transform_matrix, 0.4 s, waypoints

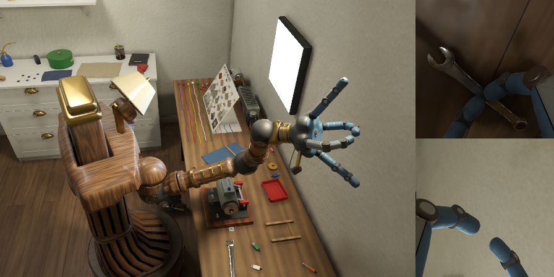R 483 -839 1620, 42 -81 41, 91 41 -10, 25, tips 0 -22 163, 144 0 160, 0 22 163, -146 -1 157. L 383 347 23, 0 0 -100, 67 75 0, 7, tips 0 13 162, 134 0 167, 0 -14 162, -134 0 167. Base. Camera -172 -1262 2166, 36 68 -64, 89 -45 2
right matrix: 0.086 0.906 0.415 0.483 -0.412 0.412 -0.813 -0.839 -0.907 -0.101 0.409 1.620; gripper: 0.025; thumb: 0.000 -0.022 0.163; index: 0.144 0.000 0.160; middle: 0.000 0.022 0.163; ring: -0.146 -0.001 0.157
left matrix: -0.746 0.666 -0.002 0.383 0.666 0.746 0.004 0.347 0.005 0.001 -1.000 0.023; gripper: 0.007; thumb: 0.000 0.013 0.162; index: 0.134 0.000 0.167; middle: 0.000 -0.014 0.162; ring: -0.134 0.000 0.167
base: 0.000 0.000 0.000

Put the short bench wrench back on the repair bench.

right matrix: 0.085 0.906 0.416 0.483 -0.412 0.412 -0.813 -0.839 -0.907 -0.102 0.408 1.620; thumb: 0.000 -0.023 0.163; index: 0.146 0.000 0.158; middle: 0.000 0.023 0.163; ring: -0.146 -0.001 0.158
left matrix: -0.380 0.925 -0.003 0.359 0.925 0.380 0.001 0.366 0.002 -0.002 -1.000 0.079; gripper: 0.000; thumb: 0.000 0.011 0.161; middle: -0.001 -0.011 0.160
